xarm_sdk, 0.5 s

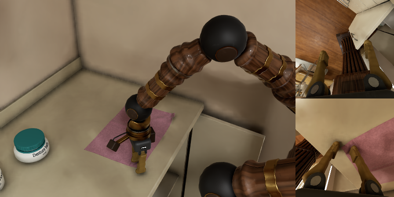R 445 -384 916, 0 -1 -100, 1 -100 1, 31. L 430 -4 1034, 0 0 -100, 0 -100 0, 100. Camera 648 262 1631, -27 -77 -58, -95 32 2
right.set_servo_cartesian([444.7, -384.1, 916.3, 179.7, -0.1, 0.4])
right.set_gripper_position(260)
left.set_servo_cartesian([429.8, -3.6, 1033.8, -179.8, 0.1, 0.1])
left.set_gripper_position(850)

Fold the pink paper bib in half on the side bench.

right.set_servo_cartesian([444.5, -400.2, 912.1, 180.0, -0.1, 0.4])
right.set_gripper_position(0)
left.set_servo_cartesian([430.1, -4.0, 1033.6, -179.8, 0.1, 0.0])
